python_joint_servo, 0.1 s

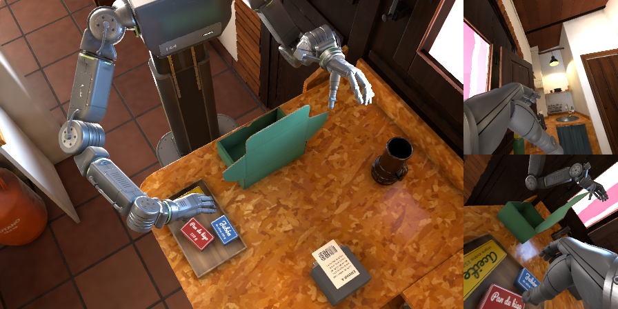R joints 48 40 -45 73 103 -78 -84, 546 -182 121, 10 22 -97, -14 97 20, 66, tips 13 0 105, 18 79 105, 3 79 105, -10 79 102, -24 80 90. L joints 18 23 5 132 17 -54 43, 555 240 396, 81 -37 -44, -57 -37 -73, 81, tips 13 10 103, 18 -89 104, 3 -90 105, -11 -90 102, -24 -88 86. Torso joints 864. Base. Camera 1011 -230 1307, -44 16 -89, 42 91 -5
right.servo_j([0.841, 0.692, -0.793, 1.281, 1.798, -1.353, -1.462])
right.gripper.move(0.066)
right.move_thumb(0.013, 0.000, 0.105)
right.move_index(0.018, 0.079, 0.105)
right.move_middle(0.003, 0.079, 0.105)
right.move_ring(-0.010, 0.079, 0.102)
right.move_little(-0.024, 0.080, 0.090)
left.servo_j([0.317, 0.397, 0.082, 2.311, 0.297, -0.944, 0.748])
left.gripper.move(0.081)
left.move_thumb(0.013, 0.010, 0.103)
left.move_index(0.018, -0.089, 0.104)
left.move_middle(0.003, -0.090, 0.105)
left.move_ring(-0.011, -0.090, 0.102)
left.move_little(-0.024, -0.088, 0.086)
torso.move(0.864)
base.move(0.000, 0.000, 0.000)

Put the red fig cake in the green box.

right.servo_j([1.036, 0.616, -1.113, 1.006, 1.833, -1.447, -1.680])
left.servo_j([0.316, 0.398, 0.083, 2.311, 0.299, -0.943, 0.748])
